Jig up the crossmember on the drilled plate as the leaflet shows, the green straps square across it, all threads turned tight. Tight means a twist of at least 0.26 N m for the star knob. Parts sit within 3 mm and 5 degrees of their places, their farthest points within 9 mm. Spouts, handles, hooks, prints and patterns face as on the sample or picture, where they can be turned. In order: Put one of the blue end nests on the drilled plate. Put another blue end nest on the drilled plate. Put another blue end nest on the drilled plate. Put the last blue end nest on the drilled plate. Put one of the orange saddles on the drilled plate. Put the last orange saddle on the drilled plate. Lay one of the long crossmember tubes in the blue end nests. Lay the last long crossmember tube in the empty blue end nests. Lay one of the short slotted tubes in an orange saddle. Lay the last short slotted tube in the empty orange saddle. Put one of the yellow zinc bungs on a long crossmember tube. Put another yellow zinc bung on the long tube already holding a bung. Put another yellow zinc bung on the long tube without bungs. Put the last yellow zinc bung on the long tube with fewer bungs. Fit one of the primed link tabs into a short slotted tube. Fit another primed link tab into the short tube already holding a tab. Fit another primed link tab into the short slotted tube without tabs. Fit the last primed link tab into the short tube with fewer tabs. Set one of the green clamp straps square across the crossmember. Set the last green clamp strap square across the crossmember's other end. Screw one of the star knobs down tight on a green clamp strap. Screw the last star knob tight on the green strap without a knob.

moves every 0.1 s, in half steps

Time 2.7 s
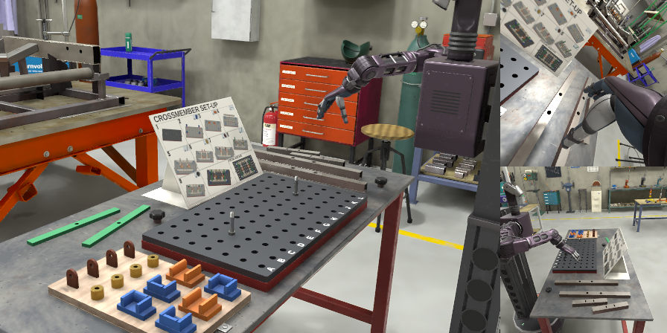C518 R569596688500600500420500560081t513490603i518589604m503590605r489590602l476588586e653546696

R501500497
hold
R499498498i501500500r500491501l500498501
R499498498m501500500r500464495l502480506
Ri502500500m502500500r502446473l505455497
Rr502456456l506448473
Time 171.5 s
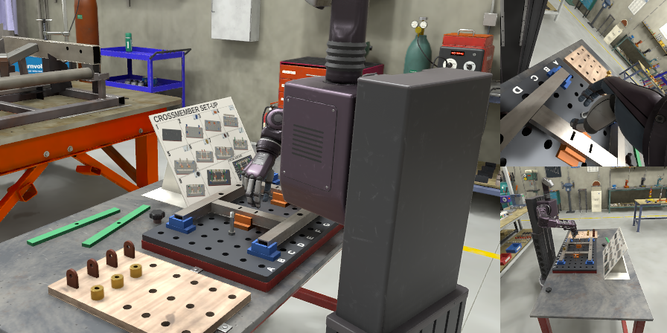C518 R509620558501600498447499415033t513517604i520563605m505562605r492534556l482533550e580556582

R403498428e401498512
R406498429501502502500
R404498430
R403498428
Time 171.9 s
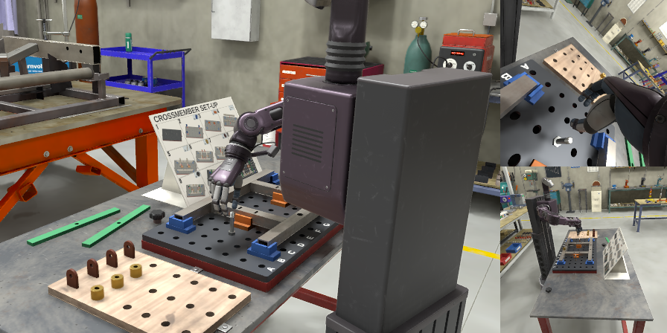C518 R487620542501600499446500416033t513517604i520563605m505562605r492534556l482533550e559556584

R404500430e392498482
R406500429501500502500
R406498429
R405498427
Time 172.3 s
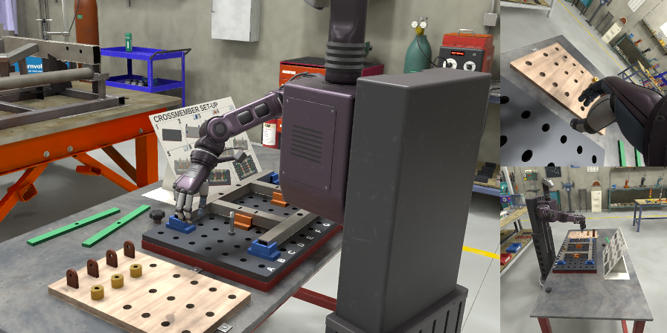C518 R468620529501600499447500415033t513517604i520563605m505562605r492534556l482533550e537557579

R406500429501500502500e400506449
R404504430e402508441
R408516432e410518436
R415534435e420530432
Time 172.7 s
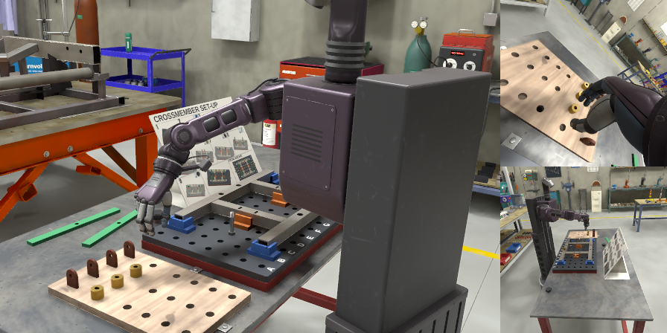C518 R452621517501600499447500415033t513517604i520563605m505562605r492534556l482533550e518559567

R432548448502500503500
R454560465
R475556483
R491546494
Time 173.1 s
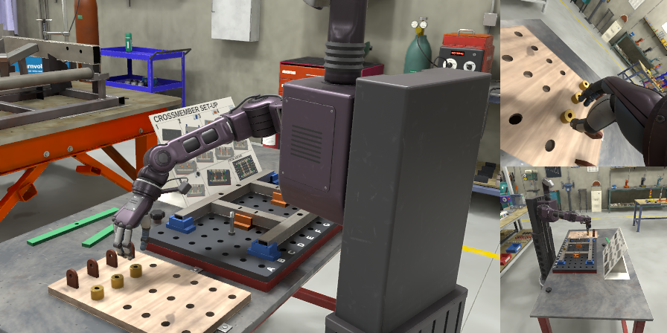C518 R441633509500600500447500415033t513517604i520563605m505562605r492534556l482533550e508567557

R499530498e502530492
R502516499e504528495
R500508500
hold
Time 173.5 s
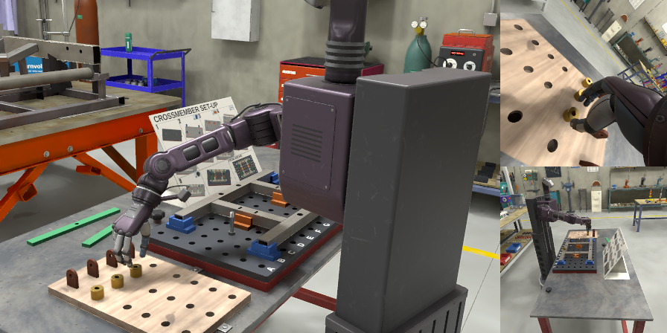C518 R441636509500600500447500415033t513517604i520563605m505562605r492534556l482533550e509572555

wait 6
R502500499
hold
hold
hold
R502514499
R501526497
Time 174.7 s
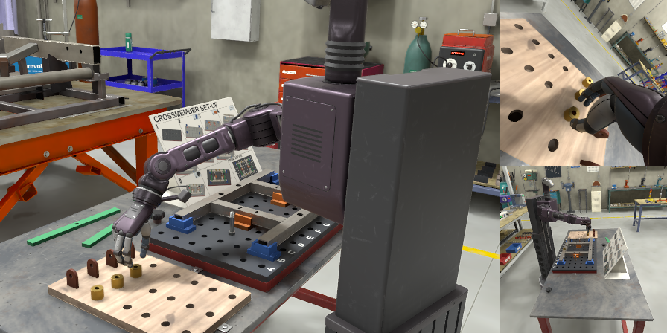C518 R441637509500600500447500415033t513517604i520563605m505562605r492534556l482533550e509573555

R501532497499500498500e504534488
R501528497t500505500i500495500m500495500e504534488
R502518499500500500500e505526492
R499508498i500495500m500495500e504516495
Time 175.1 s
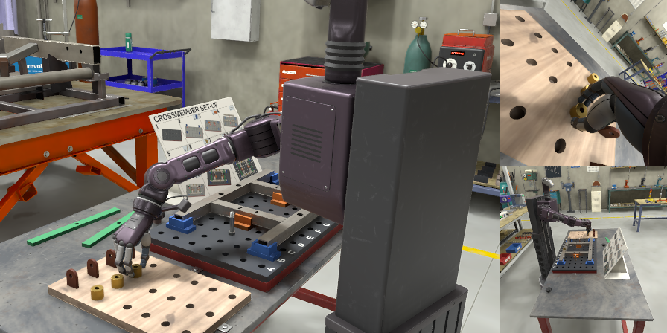C518 R441643509501600499447500415029t513519604i520560605m505560605r492534556l482533550e510579553

Rt500504500i500494500m500495500
R501500497t500504500i500495500m500495500
Rt500499500i500494500m500495500
R502500499t500504499i500498499m500498499r500500499
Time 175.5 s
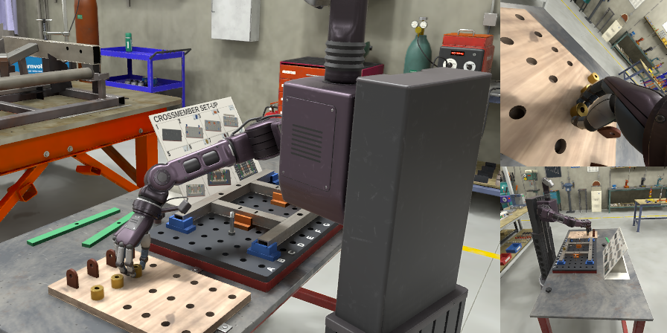C518 R441643509500600500447500415021t513521605i520554606m505554606r492534556l482533550e510580553

Rt501511497i499497498m500497498r500500498l500500499
Rt501518495i499495498m500495497r500500497l501500498
R501492497
R501482497t501515496i499493498m500493497r500500498l501500498e503498505
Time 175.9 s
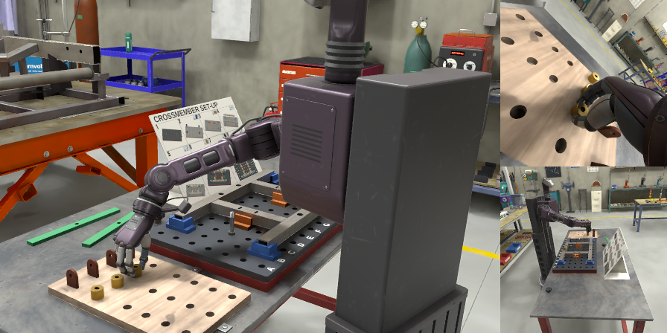C518 R441643509500600500447500415019t513523604i520555605m505555605r492534553l482533549e510580553

R500470500i499492498m500492497r500500498l500500498
R500462500t501513496r500500498
R500458500
R501462497t502514496r500500498l500500498
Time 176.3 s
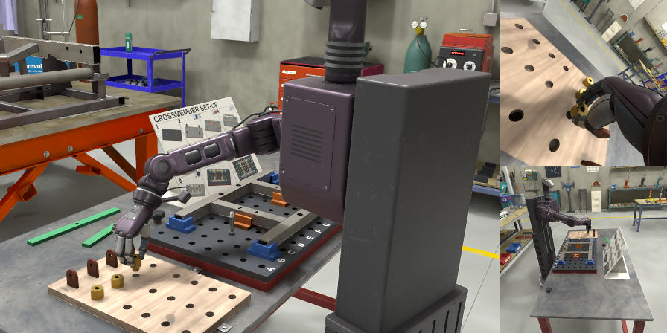C518 R441636509500600500447500415019t513523604i521554605m505555605r492533551l482533546e510577555

R501474497
hold
Rr500501498l500501498
hold
hold
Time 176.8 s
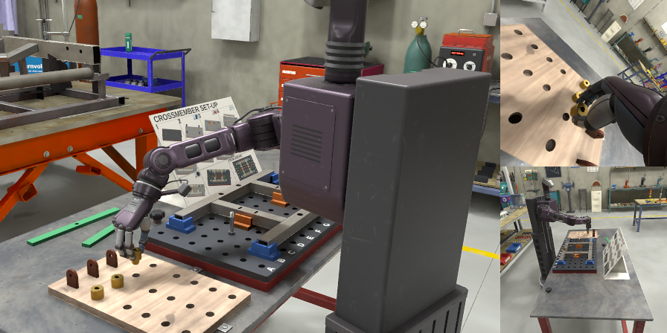C518 R441633509500600500447500415019t513523604i521554605m505555605r492534549l482533544e510576556

R504478500
R509454504r499501499l500501500
R529434517
R552430531
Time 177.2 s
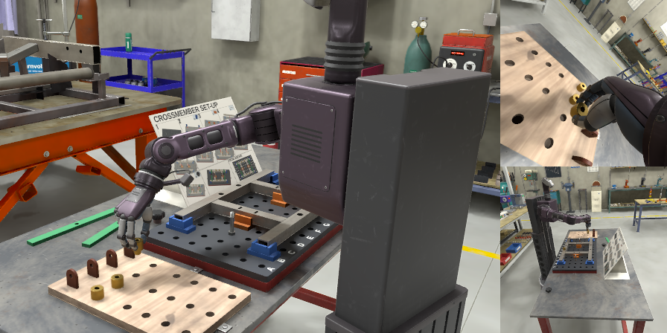C518 R442628510500600500447500415019t513523604i521554605m505555605r492535548l482534543e512571560

R577442544e566458567
R592460553e580468568
R600482558499500498500e594482564
R601494560e598492554
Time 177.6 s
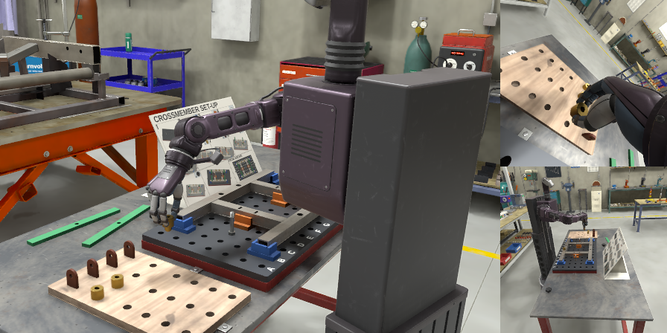C518 R460617521499600500446500416019t513523604i521554605m505555605r491535547l482535543e528565573

R601498560e605496547
R603500559e610496540
R604500560e614494532
R604502560e616492524
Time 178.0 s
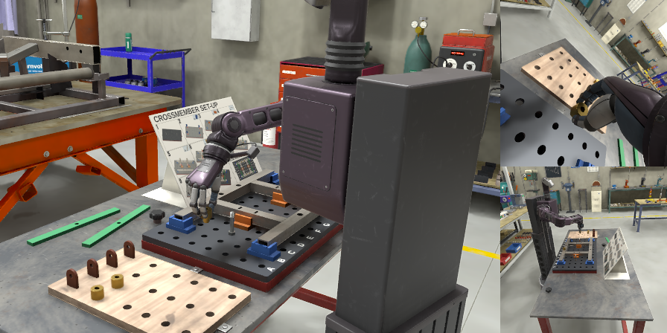C518 R480617533500600500446499416019t513523604i521554605m505555605r491535547l482535543e549564581

R603502559
R603500559499500498500
R601500560
R601500560
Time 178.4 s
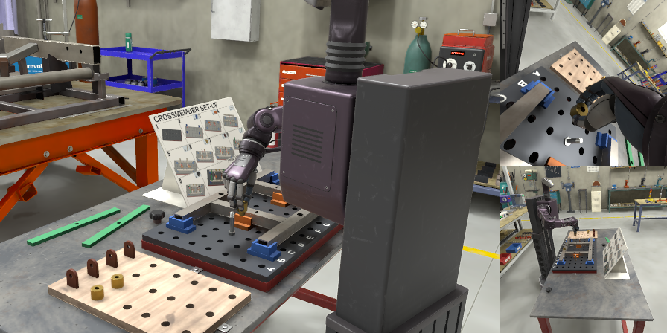C518 R500617545500600499446499416019t513523604i521554605m505555605r491535547l482535543e573563583

R603500559
R603502559
R597504557e594480469
R593506555
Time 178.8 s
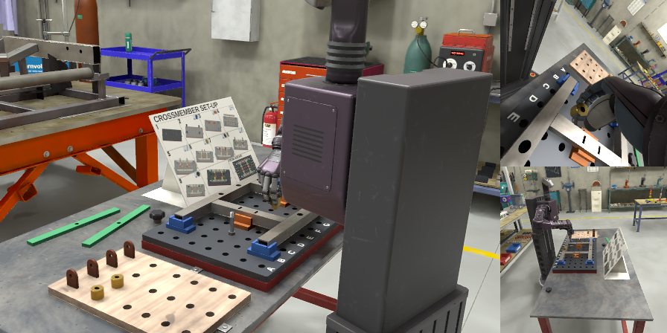C518 R520618557500600499446499416019t513523604i521554605m505555605r491535547l482535543e594560578

R581510546
R564516538498500497500
R541522524
R520524513501500497500
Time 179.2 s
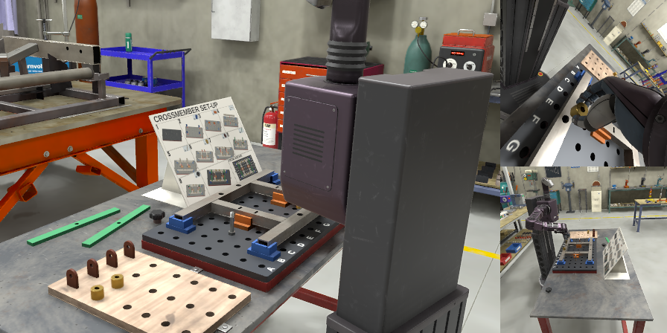C518 R534621565501600498446498416019t513523604i521554605m505555605r491535547l482535543e604559573

R505518504
R500508500
R498502497
hold
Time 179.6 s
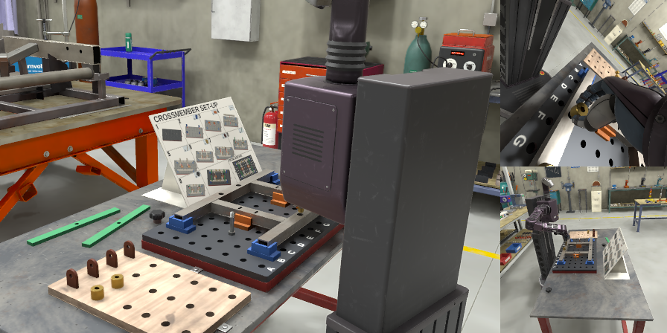C518 R535623565501600498446499416019t513523604i521554605m505555605r491535547l482535543e605559573

hold
R499500498
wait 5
R496498498
hold
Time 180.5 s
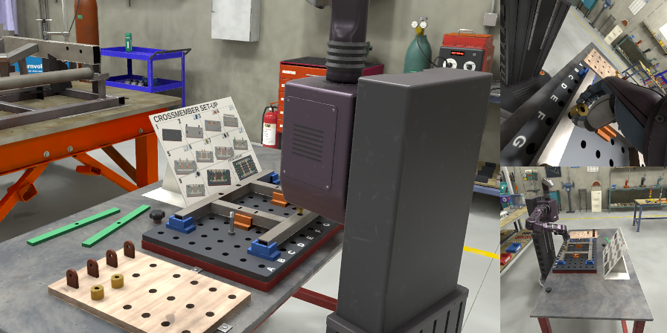C518 R534624565501600498446499416019t513523604i521554605m505555605r491535547l482535543e604559573

Rt503514496r500501499
hold
hold
R500502500
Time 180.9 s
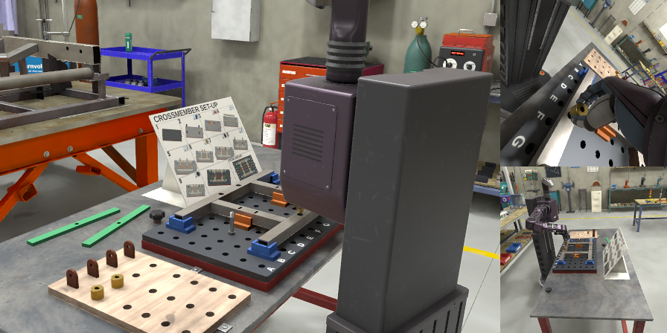C518 R534623565501600499446499416019t514523604i521554605m505554605r491536547l482535543e604559573

R500504500
R500506500
R499508498
R499514498
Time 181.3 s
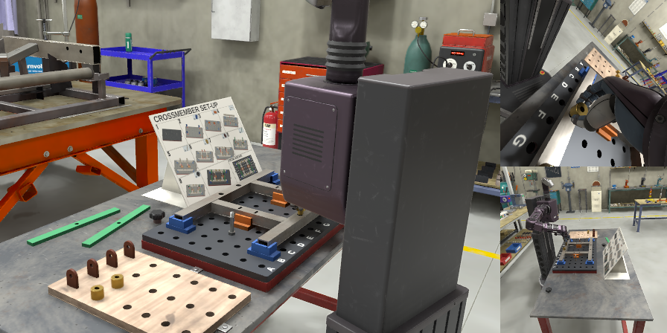C518 R534625566501600498446499416019t514523604i521554605m505554605r491536547l482535543e604560573

R499516498
R499514498
R499512498t500514496
hold
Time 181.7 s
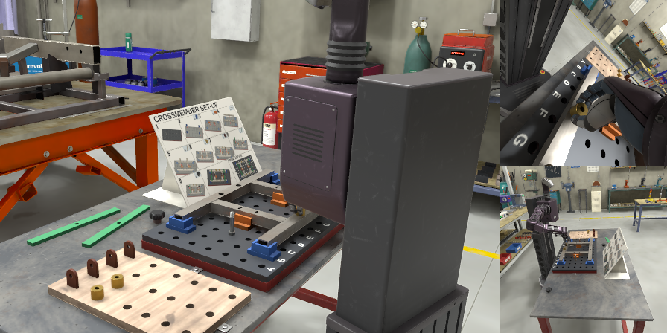C518 R534628566501600498446499416019t514523604i521554605m505554605r491536547l482535543e603561573

hold
R499500498
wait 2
Rt500507498i499496499m500497499
Rt501500500i500499500m500499500
Rt500498500i500502500m500502500
Rt500496500i500505500m500504500
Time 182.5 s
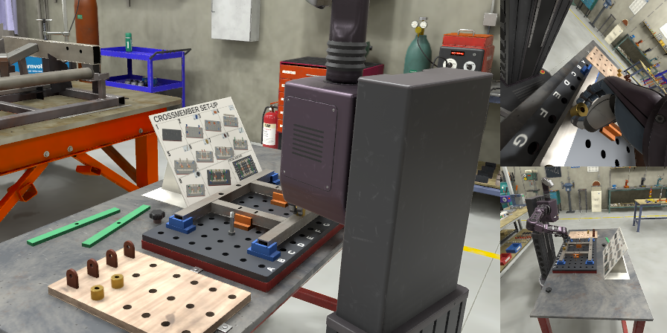C518 R534628566501600499446499416022t514521604i521555605m505556605r491536547l482535543e603561573

Rt500495500i500507500m500506500r500500501l500500501
Rt499496500m500505500r500497503l500499503
Rt499499500r500498505
Ri499500500r500499503l501499504
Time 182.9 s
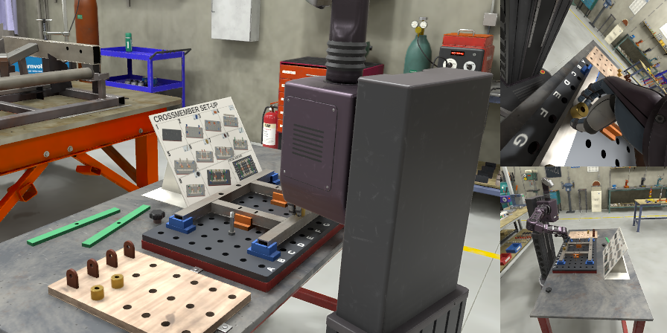C518 R534628566501600498446499416032t513517604i521562606m505561605r492534551l481534546e603561573

R498490497t500499500i499501500m500501500r500500502l500500503
R495472496t500499500m500501500r500501503
R484452489500504500500
R463438478502508499500r500500503l500500501
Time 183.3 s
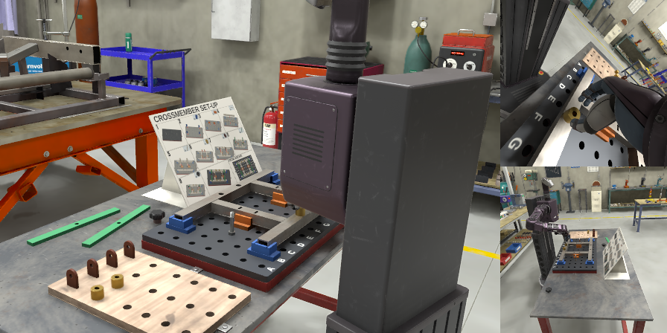C518 R532622564501600499445499417033t513517604i520562606m505562605r492535554l481534548e604560573

R440444464502514499500
R421460453500518500500e454492524
R411480445501522502500l501499501e441500527
R408492444501522502500e430506527
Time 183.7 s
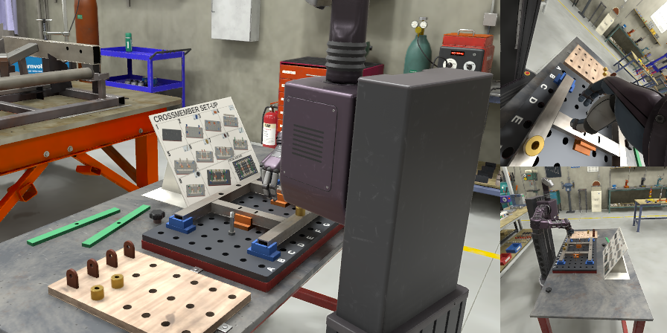C518 R519615557501600500436500423033t513517604i520562606m505562605r492534555l481534549e596558577

R414502445498522501500e428512524
R422510450498520501500
R441518462500514500500
R462526477501510502500
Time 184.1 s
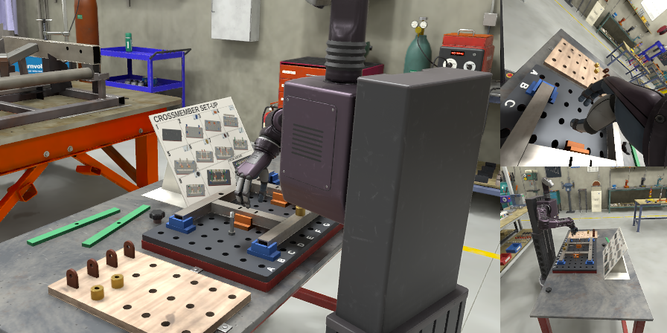C518 R504617547501600499427500432033t513517604i520562606m505562605r492534555l482533550e581561582

R481526488
R494514494
hold
hold
B500501501
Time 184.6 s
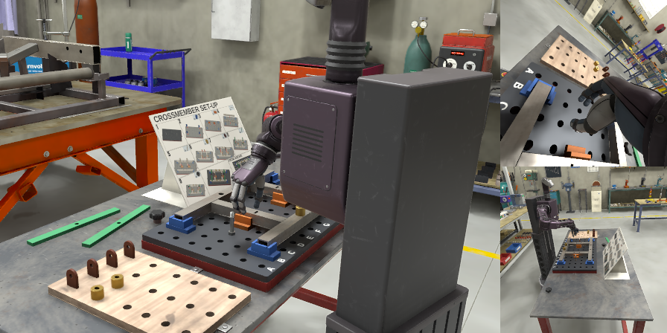C518 R501620546500600499425500433033t513517604i520562606m505562605r492534555l482533550e579563582

B502500510
B506500527
B511500545
R496502500 B515500557
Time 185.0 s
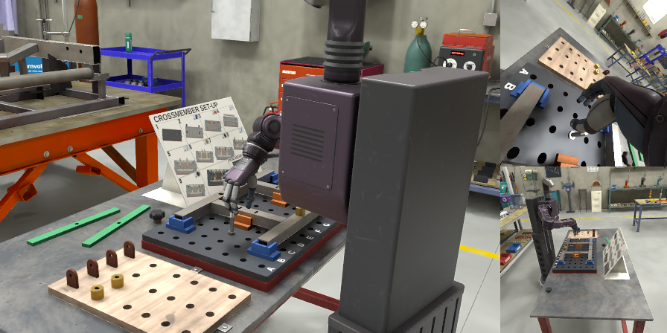C518 R495620544500600499431500428033t513517604i520562606m505562605r492534555l482533550e569563585

B516499561
B515499559
B512500549
B508500533
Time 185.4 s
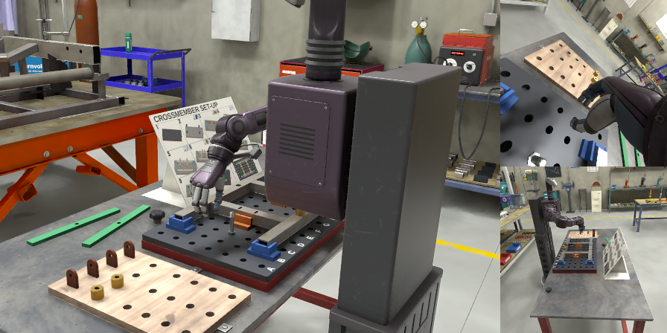C518 R477620539501600499444500417033t513517604i520562606m505562605r492534555l482533550e544563592

B503500514
hold
hold
R483490492 B500500501
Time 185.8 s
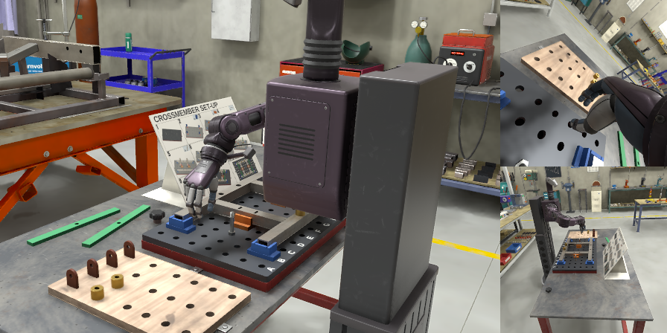C518 R475620538501600499446500416033t513517604i520562606m505562605r492534555l482533550e541563593

R461484487
R433484476
R413490470
R401494465
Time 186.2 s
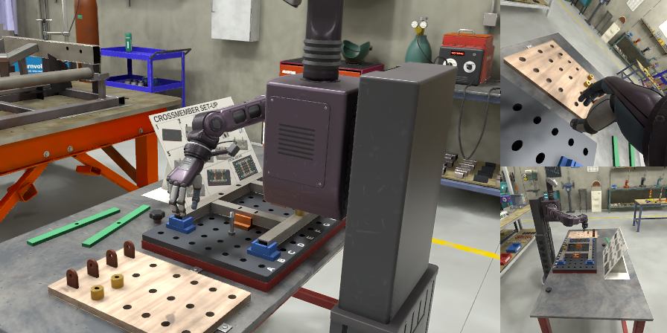C518 R464617534501600499446500416033t513517604i520562606m505562605r492534555l482533550e528563591

R397496460500502500500
R401498451501506502500e404500459
R405498439501512502500e408496454
R417498424501520502500
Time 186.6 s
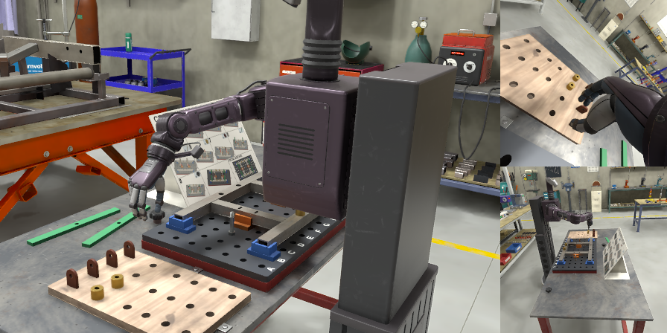C518 R444617525501600499443500418033t513517604i520562606m505562605r492534555l482533550e508564583

R432498413501526502500
R446498402501532502500
R459500396501536502500
R469510394501538502500
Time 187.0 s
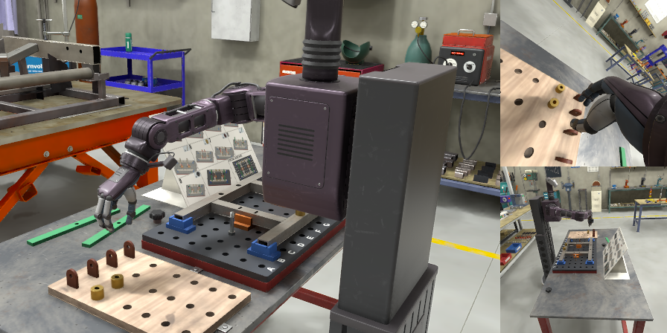C518 R432617507501600500428501431033t513517604i520562606m505562605r492534555l482533550e493564571

R476520394500538504500
R481542408499534503500
R484558425499528503500
R490568450500518500500
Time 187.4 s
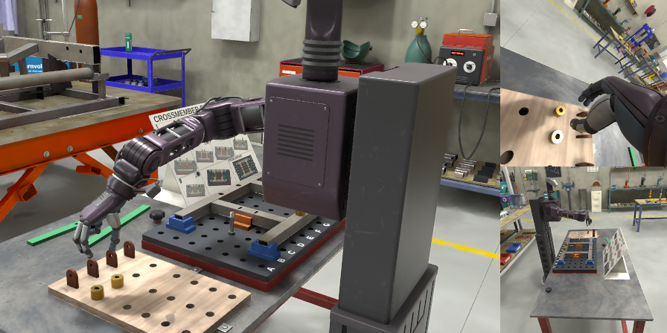C518 R428624489500600500414500449033t513517604i520562606m505562605r492534555l482533550e484572557

R496564472501510502500
R500552488
R501536497
R500520500
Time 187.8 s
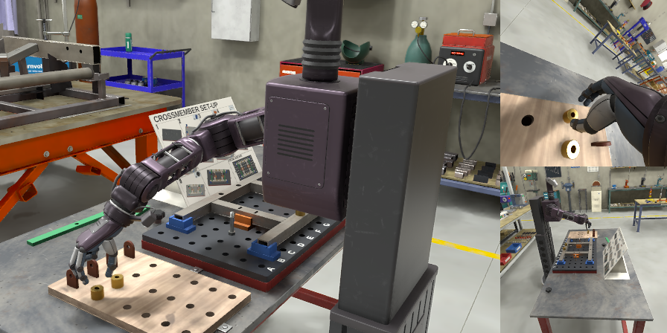C518 R427635485500600500412500453033t513517604i520562606m505562605r492534555l482533550e484579552

R500510500
hold
hold
R502500499
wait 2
R501500497
R501502497
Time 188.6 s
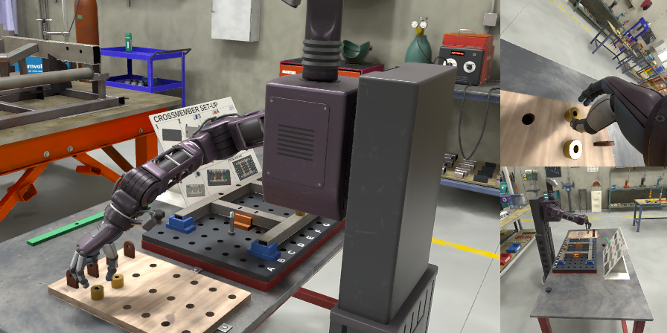C518 R427636486500600500412500453033t513517604i520562606m505562605r492534555l482533550e484580552

R500514500e499500498
R498526501
R498532501499502498500
R499530498t500505500i500494500m500495500
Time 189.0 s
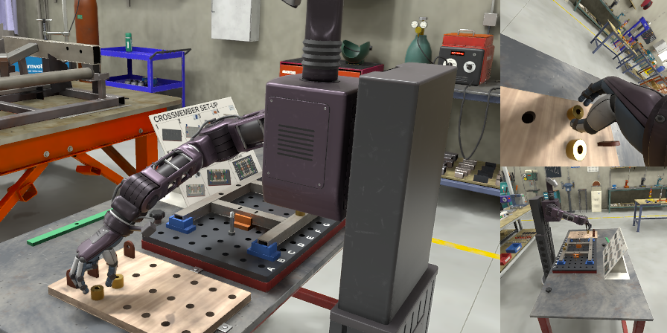C518 R426641486500600500411500453033t513517604i520562606m505562605r492534555l482533550e484582551

R501520497500500500500
Ri500494500m500495500
R502502499t500504500i500494500m500495500
Rt500504500i500494500m500495500
